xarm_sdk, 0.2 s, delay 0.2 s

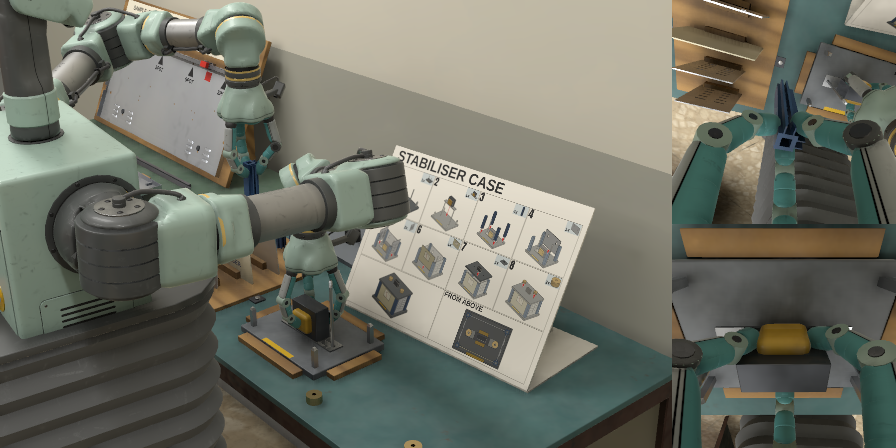R 461 75 52, 0 0 -100, -41 -91 0, 47, tips 0 -30 145, 26 15 146, -29 18 146. L 445 242 267, 1 1 -100, 78 -63 0, 12, tips 0 15 145, 10 -6 145, -13 -7 145. Base. Camera -308 -1259 909, 48 78 -41, 84 -53 -3
right.set_servo_cartesian([461.0, 74.8, 51.8, 179.8, 0.0, -24.2])
right.set_gripper_position(281)
right.move_thumb(0.0, -30.4, 144.9)
right.move_index(25.9, 14.5, 146.2)
right.move_middle(-29.5, 18.0, 146.2)
left.set_servo_cartesian([445.2, 242.4, 267.0, 179.9, -0.6, 51.0])
left.set_gripper_position(71)
left.move_thumb(0.0, 15.3, 145.4)
left.move_index(10.4, -5.9, 144.6)
left.move_middle(-12.9, -6.5, 145.4)
base.move(0.0, 0.0, 0.0)

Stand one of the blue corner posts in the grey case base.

right.set_servo_cartesian([459.7, 75.0, 53.2, 179.8, 0.1, -24.2])
right.set_gripper_position(298)
right.move_thumb(0.0, -32.9, 145.2)
right.move_index(27.8, 15.7, 146.4)
right.move_middle(-31.5, 19.3, 146.4)
left.set_servo_cartesian([444.7, 242.3, 267.4, 179.9, -0.6, 51.0])
left.set_gripper_position(127)
left.move_thumb(-1.0, -12.7, 126.5)
left.move_index(-14.7, 10.0, 124.6)
left.move_middle(18.0, 17.4, 115.4)
base.move(0.1, 0.1, 0.0)
